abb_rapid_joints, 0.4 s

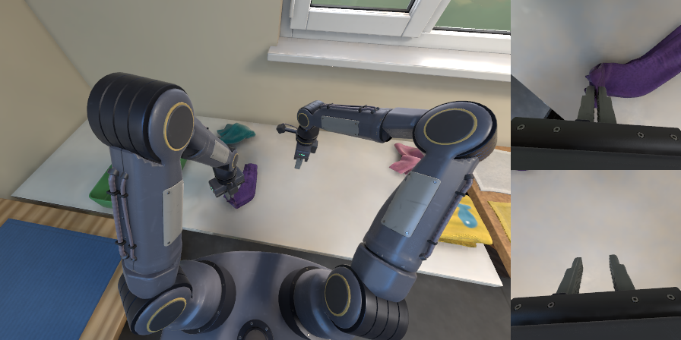R joints 8 44 29 90 -45 63 -39, 512 -140 127, 0 0 -100, 98 -21 0, 37. L joints -42 42 -32 118 1 32 53, 380 118 72, -2 2 -100, 61 -79 -3, 4. Torso joints 525. Base. Head 3 55. Camera 45 3 727, 57 3 -82, 5 -100 0
T_ROB_R: MoveAbsJ [8.5,44.4,28.5,89.9,-44.6,63.5,-38.8], vmax, fine, tool0;
T_ROB_R: g_MoveTo 37.4;
T_ROB_L: MoveAbsJ [-41.7,41.6,-32.3,118.1,0.8,31.9,52.5], vmax, fine, tool0;
T_ROB_L: g_MoveTo 4.1;
Set_torso [524.6];
Set_base [0.0,0.0,0.0];
Set_head [2.9,55.0];

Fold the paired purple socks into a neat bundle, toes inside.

T_ROB_R: MoveAbsJ [12.6,41.6,28.7,92.0,-44.5,63.0,-44.5], vmax, fine, tool0;
T_ROB_L: MoveAbsJ [-45.7,49.0,-34.3,107.1,3.5,45.1,62.4], vmax, fine, tool0;
T_ROB_L: g_MoveTo 0.6;
Set_base [0.0,0.1,0.0];
